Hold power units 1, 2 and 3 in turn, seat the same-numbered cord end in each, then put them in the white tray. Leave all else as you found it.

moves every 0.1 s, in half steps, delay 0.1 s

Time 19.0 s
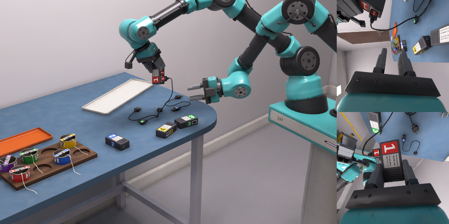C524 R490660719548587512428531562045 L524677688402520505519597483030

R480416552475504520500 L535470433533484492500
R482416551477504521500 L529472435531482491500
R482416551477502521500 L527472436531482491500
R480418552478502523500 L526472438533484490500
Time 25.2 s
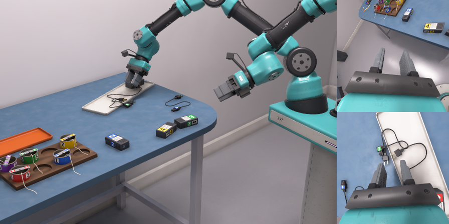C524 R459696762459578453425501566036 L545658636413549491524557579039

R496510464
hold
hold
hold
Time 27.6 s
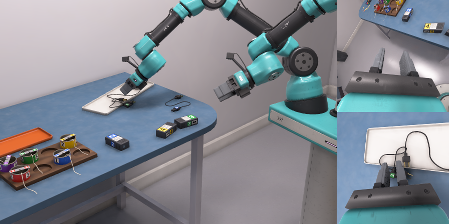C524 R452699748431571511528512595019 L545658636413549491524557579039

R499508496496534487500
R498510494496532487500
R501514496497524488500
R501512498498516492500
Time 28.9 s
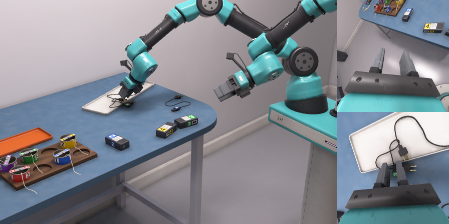C524 R452703747447580529559510580019 L545658636413549491524557579039

hold
hold
R496514499
R492530500
R492536500
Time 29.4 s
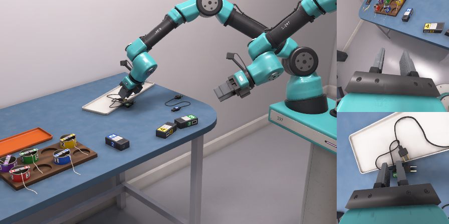C524 R451704747447580529559510580019 L545658636413549491524557579039

R494530500
R494520502
R496512501498500501500
hold
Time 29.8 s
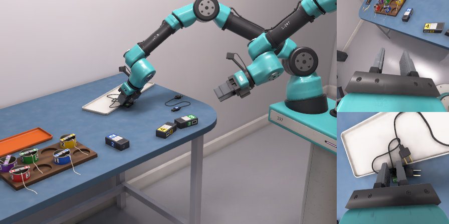C524 R450710748447580529559510580019 L545658636413549491524557579039

R500504500
R500502500500500500482
hold
hold
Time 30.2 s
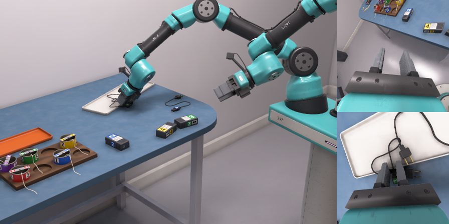C524 R449711748447580528559510580018 L545658636413549491524557579039

hold
hold
hold
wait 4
R502488499
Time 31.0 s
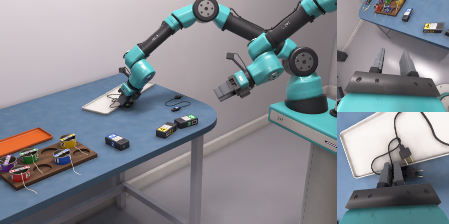C524 R449711748447580528559510580009 L545658636413549491524557579039

R498472501501498502500
R486446510499494511500
R474426524498488521500
R466418533498484530500
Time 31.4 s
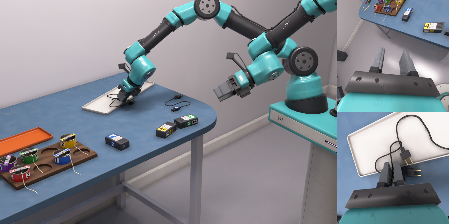C524 R449707748446579527557511581009 L545658636413549491524557579039

R463424536498482530500
R459424539498480530500
R459426539498478530500
R457424540500476529500
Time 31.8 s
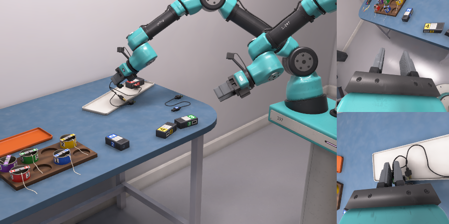C524 R440688756425564517541524588009 L545658636413549491524557579039

R456424542500474527500
R453418545501472525500
R455418545502472522500
R455420547504472520500
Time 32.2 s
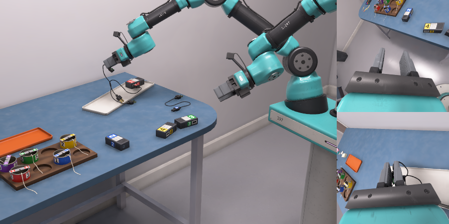C524 R431671765412548500517530594009 L545658636413549491524557579039

R455420545507472517500
R455420545510474514500
R455416545512476513500
R457416546514478511500
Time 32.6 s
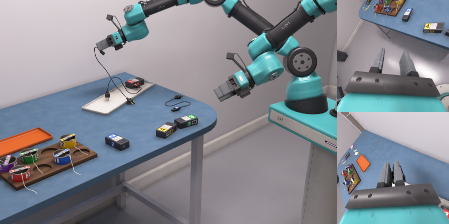C524 R421653775409537483493526596009 L545658635413549491524557579039

R459416545517482509500
R468420534517486509500
R484430515513488509500
R510452485511486503500
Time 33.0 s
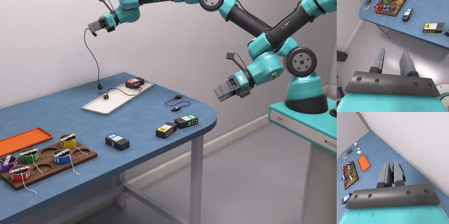C524 R413635785410534474477513597009 L545658636413549491524557579039

R536472454512482499500
R552482435512478497500
R558486429512474492500
R561484424514472492500
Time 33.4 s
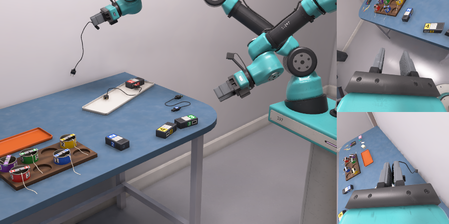C524 R419627777413536466465504594009 L545658636413549491524557579039

R560484426514474492500
R561484424514474492500
R561484424515474494500
R561488424515472494500
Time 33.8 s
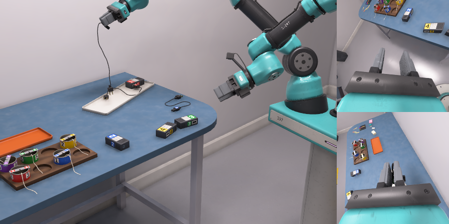C524 R433624760424546454447497585009 L545658636413549491524557579039

R559492424514472492500
R560498422514474492500
R560502422514474492500
R560506422512474492500
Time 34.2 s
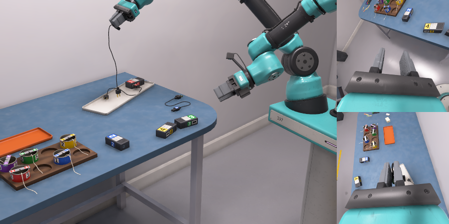C524 R446622743437555446431491572009 L545658636413549491524557579039

R558506422513474494500
R557508425513476494500
R559508424514476492500
R558512429514474492500
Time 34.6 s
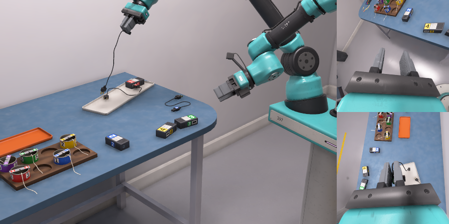C524 R459623726451564441418489556009 L545658636413549491524557579039

R558524429515472494500
R554550449515472494500
R548576471514472492500
R539596491512474492500
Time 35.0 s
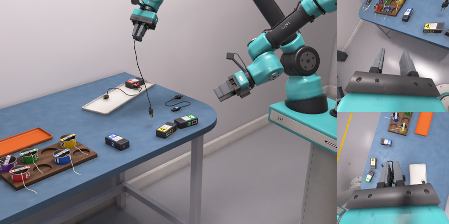C524 R471629712466573441408488537009 L545658635413549491524557579039

R534600502513476494500
R531602507513476494500
R531600505512478492500
R531602505513478494500
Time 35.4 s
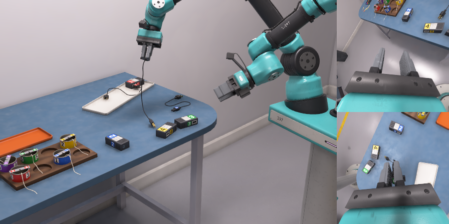C524 R479651711482580443402490517009 L545658636413549491524557579039

R531602505513478494500
R531602505513478494500
R531602505513480494500
R533600505511480495500
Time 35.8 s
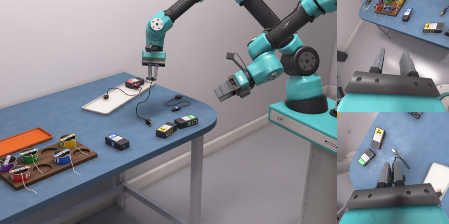C524 R486674712495586449400494500009 L545658636413549491524557579039

R531598505511480495500
R531602505511482495500
R532600503509486495500
R526586503506492498500
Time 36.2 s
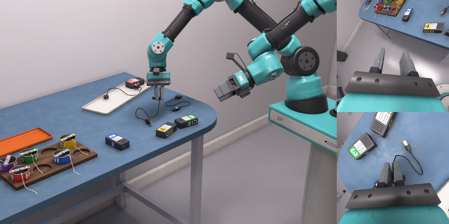C524 R493697713506590456401499484009 L545658636413549491524557579039

R520572503
R511546503
R504524501
R502510499
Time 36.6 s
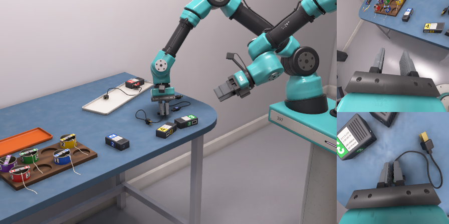C524 R497712714508591459402500481009 L545658636413549491524557579039

hold
hold
hold
hold
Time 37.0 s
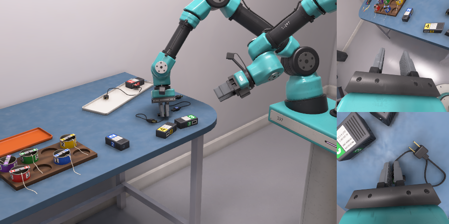C524 R498714714508591459402500481009 L545658636413549491524557579039

R500500500500500500512
hold
hold
hold
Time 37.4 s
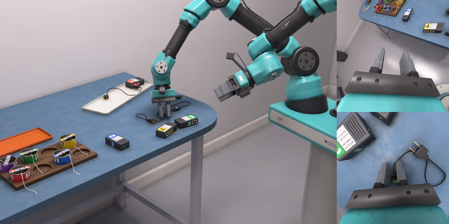C524 R498714714508591459402500481021 L545658636413549491524557579039

hold
R499490502
R499476504
R497456503499502502500
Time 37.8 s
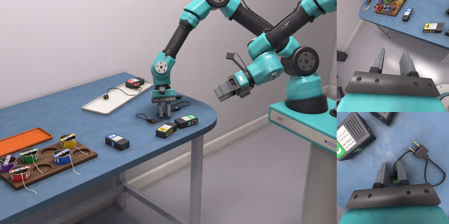C524 R497713714508591459402500481021 L545658636413549491524557579039

R493438498495506506500
R488436487493514511500
R482452476489522514540
R480468466486528515540
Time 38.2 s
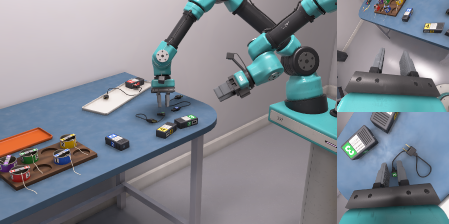C524 R496703714503590457401496484021 L545658636413549491524557579039

R479476463486530515540
R479480463487530512535
R479482464487530512500
R477484463487532512500
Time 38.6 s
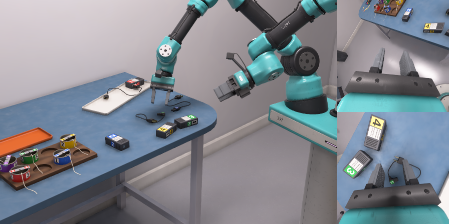C524 R491695705482584449402484509050 L545658636413549491524557579039

R477486463489532512500
R477488465491532511500
R479488463491534511500
R479490463490532509500
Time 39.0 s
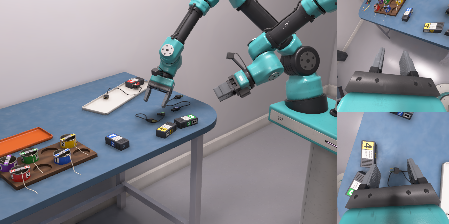C524 R486692697461576448409477535067 L545658636413549491524557579039

R479492463490532509500
R477494463492534509500
R477492463492534509500
R477492465494534508500
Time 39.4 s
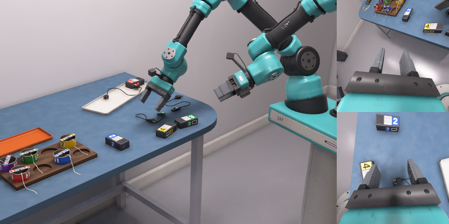C524 R481690688444569455423475558067 L545658636413549491524557579039

R479494464494534508500
R477496465494534508500
R479498464496534507500
R480498466496536507500
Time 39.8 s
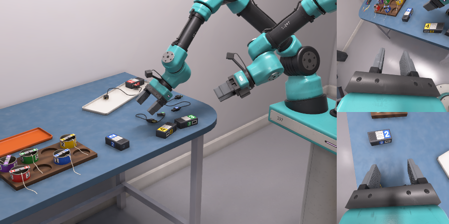C524 R477689681430563468442474577067 L545658636413549491524557579039

R480498466495536506500
R480500468495534506500
R482500468495534506500
R482502468495536506500
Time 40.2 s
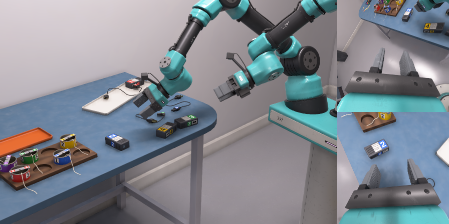C524 R472688673420559487466476591067 L545658636413549491524557579039

R483502470495536506500
R483504470495534506500
R485504469495534504500
R485506471495536504500
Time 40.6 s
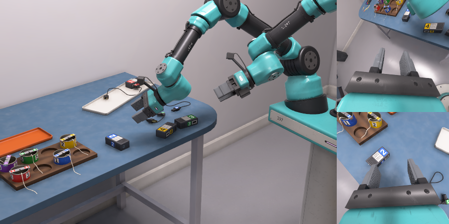C524 R468689666417556506493479597067 L545658636413549491524557579039

R485504471495536504500
R486508473493534504500
R486510473492534502500
R488510472492534502500
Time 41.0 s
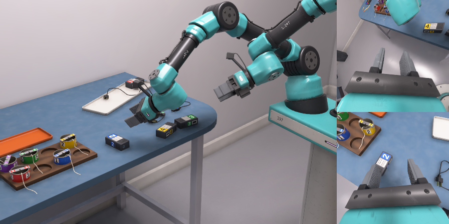C524 R465690660420554526521484597067 L545658636413549491524557579039

R488510472490534503500
R488514474490534503500
R488518474490534503500
R490522474488532501500
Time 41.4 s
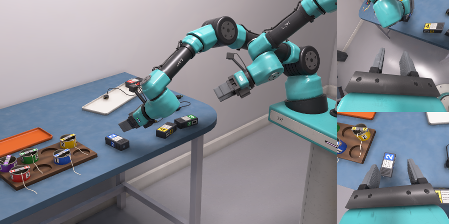C524 R462693654429556542546491589067 L545658636413549491524557579039

R491526476488532501500
R492532481490526501500
R494536487494516500500
R496524495496508501500
